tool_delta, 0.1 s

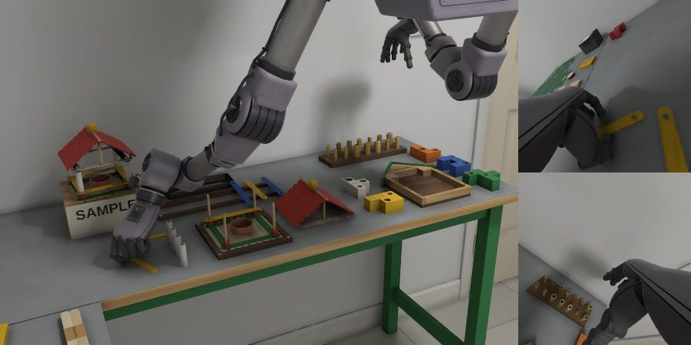R 393 311 1614, 0 100 0, -39 0 92, 96, tips 15 -12 123, 26 105 124, 5 106 125, -16 106 122, -40 102 103. L -314 629 1065, 0 100 0, 54 0 84, 5, tips 15 -31 109, 22 -57 110, 5 -45 65, -12 -42 57, -28 -39 52. Base. Camera 628, -2 37 93, 100 5 0

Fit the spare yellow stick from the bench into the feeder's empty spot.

R500500500 L500500473500500500495t500495498i500505498m500500500r500501501l500501501 B500500500
